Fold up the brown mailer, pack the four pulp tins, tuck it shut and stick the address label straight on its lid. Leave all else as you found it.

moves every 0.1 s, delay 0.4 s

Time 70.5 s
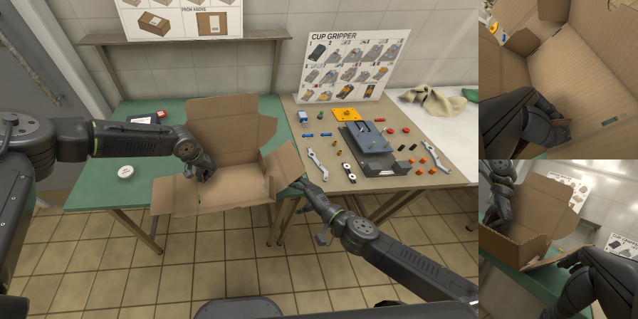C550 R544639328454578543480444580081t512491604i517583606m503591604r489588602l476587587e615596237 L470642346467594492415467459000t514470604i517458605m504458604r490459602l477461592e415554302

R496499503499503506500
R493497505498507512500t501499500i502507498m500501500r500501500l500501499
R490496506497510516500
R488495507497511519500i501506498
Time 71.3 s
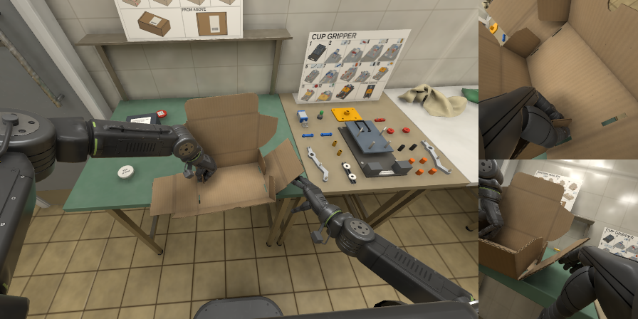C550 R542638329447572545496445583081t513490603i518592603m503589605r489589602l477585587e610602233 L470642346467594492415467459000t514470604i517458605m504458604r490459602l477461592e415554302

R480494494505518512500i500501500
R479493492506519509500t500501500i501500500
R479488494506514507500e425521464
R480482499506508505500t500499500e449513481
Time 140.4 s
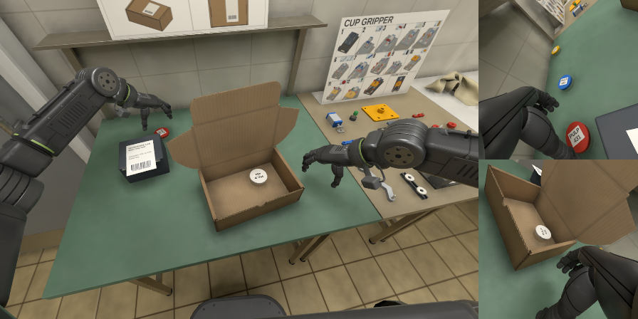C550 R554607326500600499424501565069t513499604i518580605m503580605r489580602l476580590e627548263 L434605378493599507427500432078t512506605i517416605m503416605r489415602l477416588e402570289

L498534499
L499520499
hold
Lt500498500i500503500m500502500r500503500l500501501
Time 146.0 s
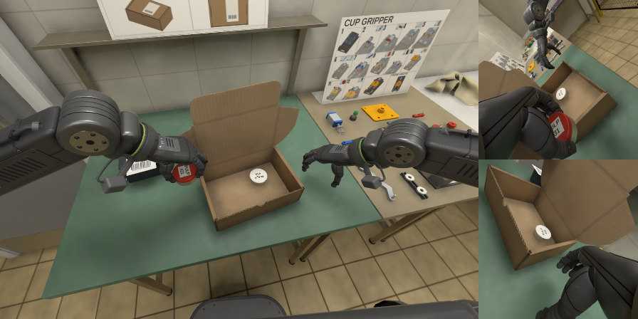C550 R554607326500600499424501565069t513499604i518580605m503580605r489580602l476580590e627548263 L477590314496600509407499464041t513490605i518437605m503434606r490437602l477440592e391566280

L516558506e515531500
L506555501e506529492
L501545499e502523491
L499529499
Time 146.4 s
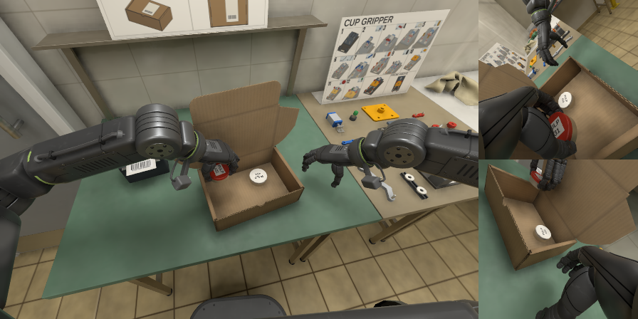C550 R554607326500600499424501565069t513499604i518580605m503580605r489580602l476580590e627548263 L492600321495600508410499457041t513490605i518437605m503434606r490437602l477440592e401569289

hold
hold
hold
hold
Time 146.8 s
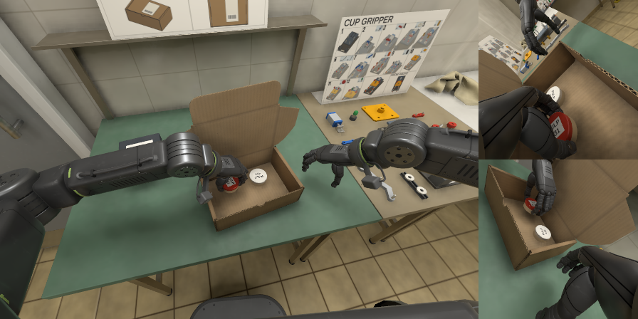C550 R554607326500600499424501565069t513499604i518580605m503580605r489580602l476580590e627548263 L496616323495599509411499455041t513490605i518437605m503434606r490437602l477440592e406578289

hold
hold
Lt500482497i499508499m501508498r500503499
Lt500494500i500503500m500503500r500501500
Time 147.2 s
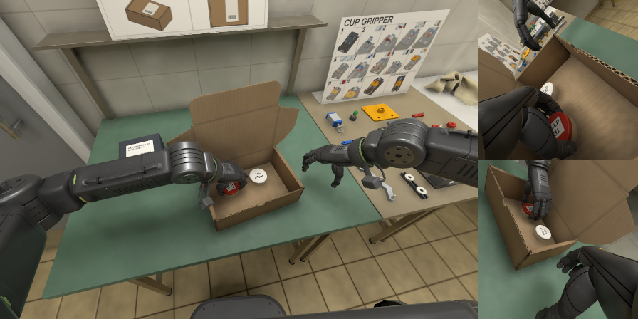C550 R554607326500600499424501565069t513499604i518580605m503580605r489580602l476580590e627548263 L496620323495599509411500455041t513490605i518437605m503434606r490437602l477440592e405579288

Lt500501500i500499500m500499500r500499500l500499500
Lt500501500i500499500m500499500r500498500l500498500
Lt500501500i500498500m500498500r500498500l500497500
Lt500502500i500498500m500498500r500497500l500497500
Lt500505500i500492500m500494500r500493500l500493500
Lt500509500i500487500m500490500r500487500l500486499
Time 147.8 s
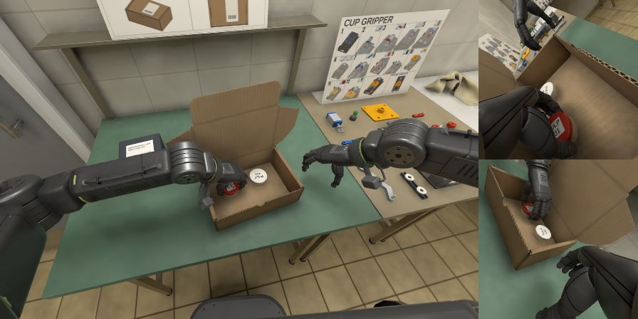C550 R554607326500600499424501565069t513499604i518580605m503580605r489580602l476580590e627548263 L496620323495599509411500455044t513491605i518437606m503433606r489437602l477440592e405579288

Li500487500m500490500r500487500l500486498
Ll500490498
hold
Lm500499499
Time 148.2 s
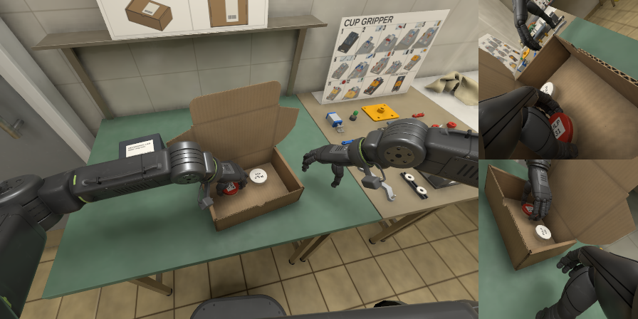C550 R554607326500600499424501565069t513499604i518580605m503580605r489580602l476580590e627548263 L496620323495599509411500455050t513494605i518433606m503430606r489433602l477436592e405579288

Lt500499500l499498499
hold
hold
L500478499l500501500
L499456499l501502501
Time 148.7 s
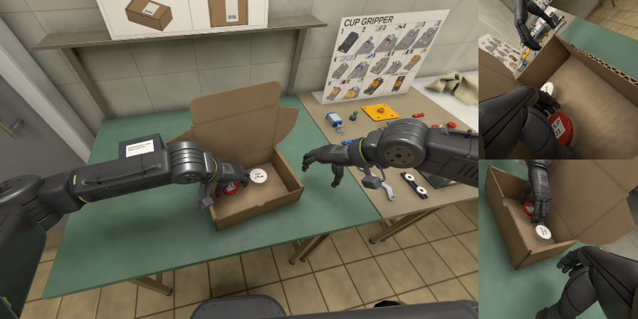C550 R554607326500600499424501565069t513499604i518580605m503580605r489580602l476580590e627548263 L496620323495599509411500455069t513502605i518420606m503420605r489420602l477421590e405579288

L497437498
L494432495
L486433489500499499500l500499500e487456504
L478435483e478450496
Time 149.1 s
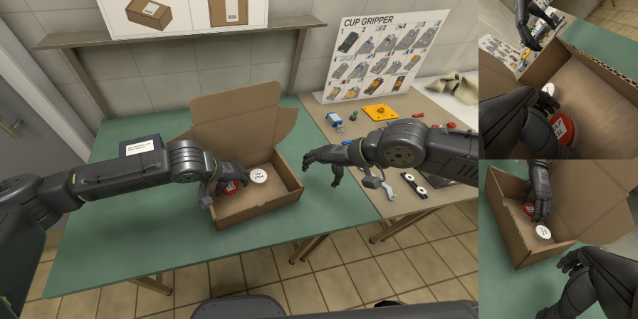C550 R554607326500600499424501565069t513499604i518580605m503580605r489580602l476580590e627548263 L496615323495599509411500455068t513501605i518420606m503420605r489420602l477420590e405577289

L471437478500498499500e470443487
L468438476500498500500e470448482
L467439475500498500500e471449476
L466440476500498500500e473454472
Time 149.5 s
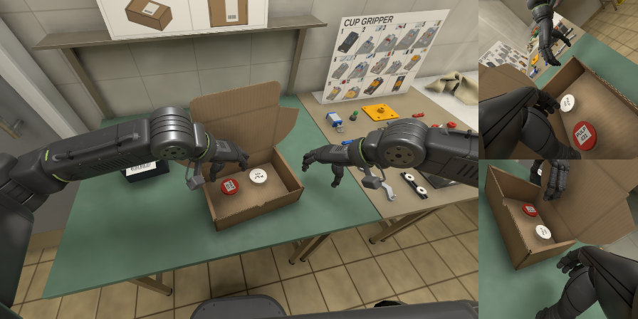C550 R554607326500600499424501565069t513499604i518580605m503580605r489580602l476580590e627548263 L494597322495599510411500455068t513501605i518420606m503420605r489420602l477420590e404569291

L464440479500498500500e473453466
L460444485500498499500e473462461
L455454501e474478462
L450469517500499498500e478495466
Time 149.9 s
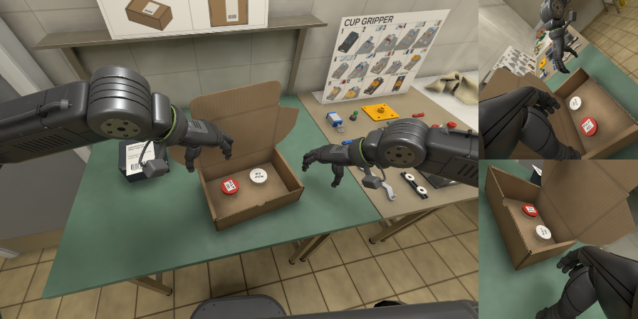C550 R554607326500600499424501565069t513499604i518580605m503580605r489580602l476580590e627548263 L484578315496599510412501453068t513501605i518420606m503420605r489420602l477420590e395553287

L449487534e483507475
L451502545501500499500e488512483
L454512551501500499500
L457518554502501499500
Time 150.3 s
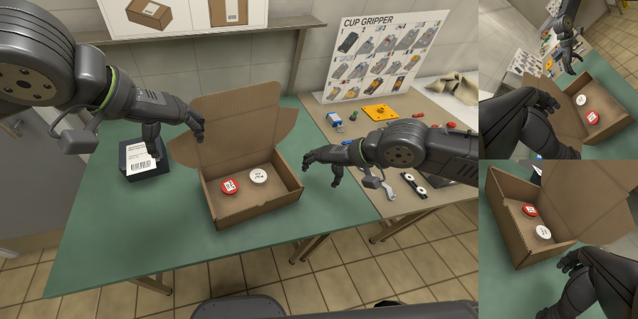C550 R554607326500600499424501565069t513499604i518580605m503580605r489580602l476580590e627548263 L472561312496599511413502451068t513501605i518420606m503420605r489420602l477420590e386540275

L462522555502500499500
L469527557502500499500
L483532558502499499500
L497537557502498499500
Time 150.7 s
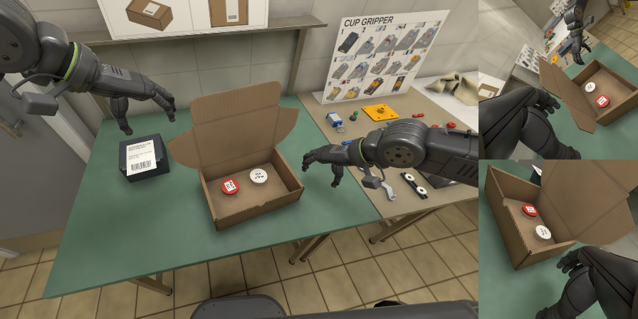C550 R554607326500600499424501565069t513499604i518580605m503580605r489580602l476580590e627548263 L457561326498599511413504451068t513501605i518420606m503420605r489420602l477420590e382543268

L513540554502496499500
L525541550502495499500t500504500i500497500m500497500r500497500l499497499
L532541548502493499500t500505500i500495500m500496500r500495500l499496498
L533542548502491499500r500496500
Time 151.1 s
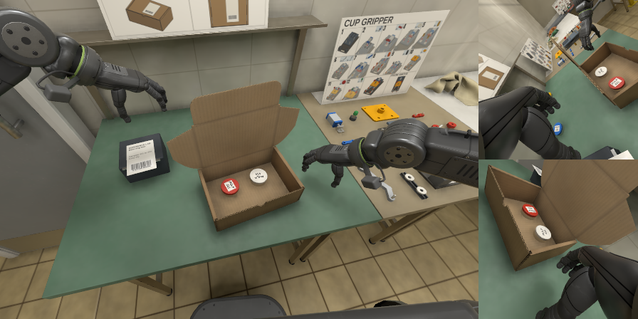C550 R554607326500600499424501565069t513499604i518580605m503580605r489580602l476580590e627548263 L448571346501599512413506451068t513501605i518420606m503420605r489420602l477420590e385549274

L531541550502488498500l500498499
L527540553502486498500
L523539556502483499500
L519537558503481499500
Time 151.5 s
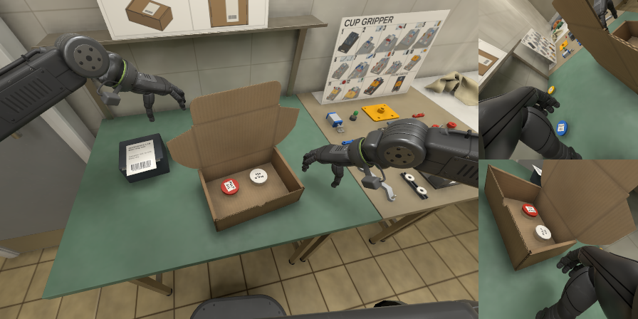C550 R554607326500600499424501565069t513499604i518580605m503580605r489580602l476580590e627548263 L455582360501599513415508447075t513505605i518416606m503417605r489416602l477418589e391553282

L517536559503480499500e553511529
L515534556503480499500e556510526
L510524541503485500500e545506520
L506514523
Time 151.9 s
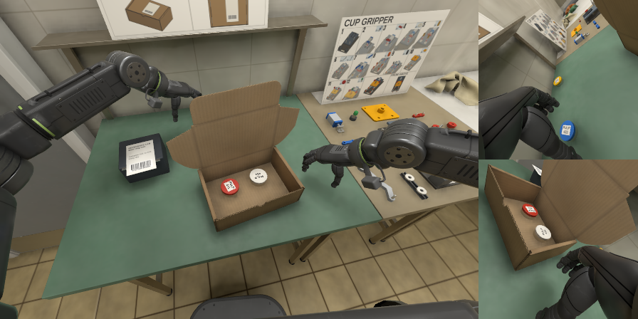C550 R554607326500600499424501565069t513499604i518580605m503580605r489580602l476580590e627548263 L463594377501599513425509435077t513506605i518415606m503416605r489416602l477417588e403558293

hold
hold
hold
hold
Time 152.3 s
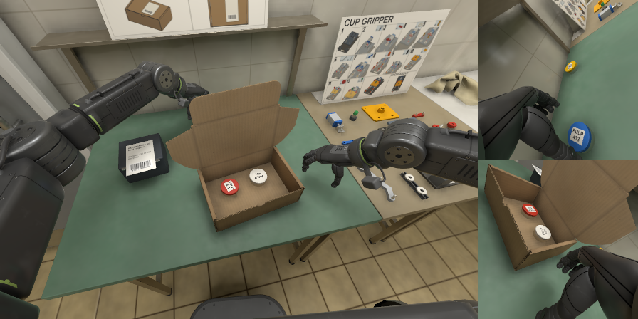C550 R554607325500600499424501565069t513499604i518580605m503580605r489580602l476580590e627548263 L467604393499599514438511422077t513506605i518415606m503416605r489416602l477417588e419561301

hold
hold
L499514498
L499529497
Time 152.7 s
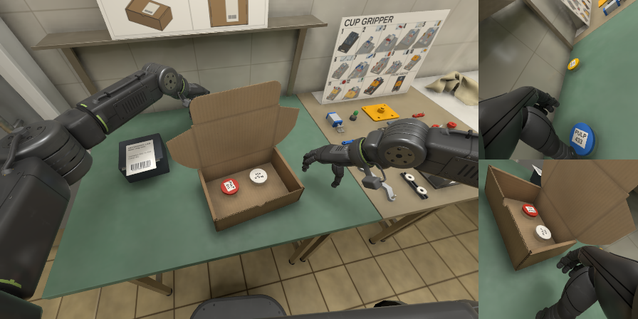C550 R554607325500600499424501565069t513499604i518580605m503580605r489580602l476580590e627548263 L467605395499599516440512421077t513506605i518415606m503416605r489416602l477417588e422561303

L499543497
L499546498
L499534498
L500519498
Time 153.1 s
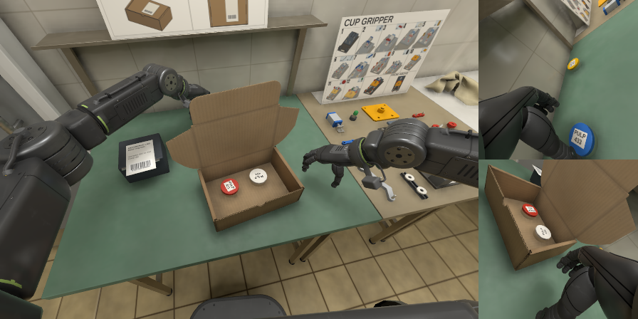C550 R554607325500600499424501565069t513499604i518580605m503580605r489580602l476580590e627548263 L467607395498599516440512421077t513506605i518415606m503416605r489416602l477417588e422562303

hold
Lt500498500i500502500m500503500r500503500l500502501
Lt500492500i500508500m500509500r500508500l500507503
Lt500489500i500511500m500512500r500512500l500511503
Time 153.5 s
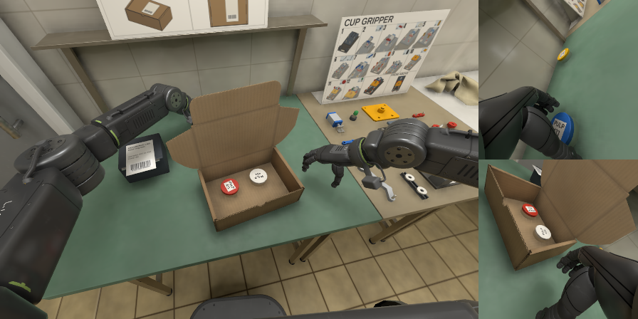C550 R554607325500600499424501565069t513499604i518580605m503580605r489580602l476580590e627548263 L467620395499599516440512421077t513506605i518415606m503416605r489416602l477417588e424569302

Lt500490499i500510499m500512500r500512500l500511502
Lt499490499i500510499m500512500r500512500l500510501
Lt499489500i500511500m500512500r500512500l500512500
Lt500488500i500513500m500512500r500512500l500511500
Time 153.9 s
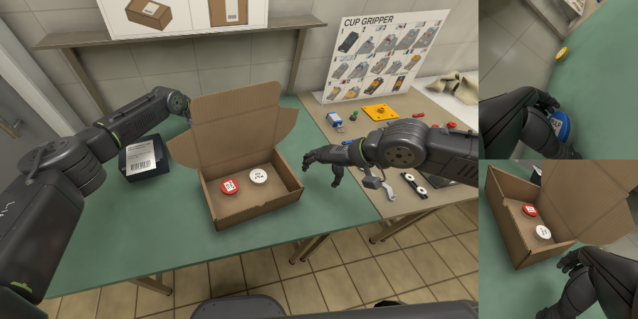C550 R554607325500600499424501565069t513499604i518580605m503580605r489580602l476580590e627548263 L467621395498599516440512421067t513501605i518421606m503421605r489421602l477421590e425570302

Lt500499500i500509500m500501500r500504500l500503500
Lt500491499i499501500m501502499
Lt500481497i499502499m501503498r501501499
Lt501473495i499505498m501505498r501503499
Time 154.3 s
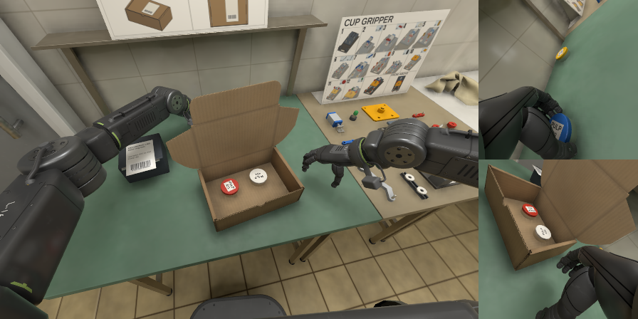C550 R554607325500600499424501565069t513499604i518580605m503580605r489580602l476580590e627548263 L467621395498599516440512421045t513491604i518434605m503433606r489435602l477436592e425570302

Lt500476496i500508498m500507498r501503499
Lt500476495i500511498m500511498l500503500
hold
hold
Lt499480496i499508499m501510498
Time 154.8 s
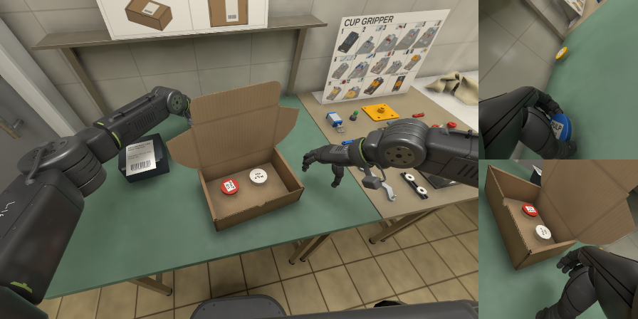C550 R554607325500600499424501565069t513499604i518580605m503580605r489580602l476580590e627548263 L467621395498599516440512421042t514489604i518436605m503433605r489435602l477436592e425570302

Lt498484497i499506499m501509498r500503500
L499496499
L499477499
L498457496e489478502
L496445483500504500500e472473494
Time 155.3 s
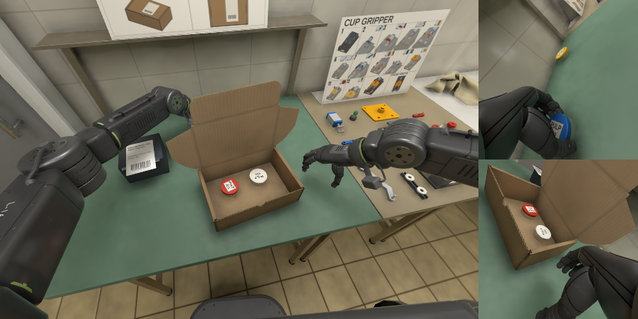C550 R554607325500600499424501565069t513499604i518580605m503580605r489580602l476580590e627548263 L467621395498599516440512421041t514489604i518437605m503433605r489435602l477439592e425570302

L492444468499508500500t500481497
L489448455499512500500t500479496i500508499r501504499
L487451448498514500500t500477496i500509499m500510498
L487453445498515501500t500476495
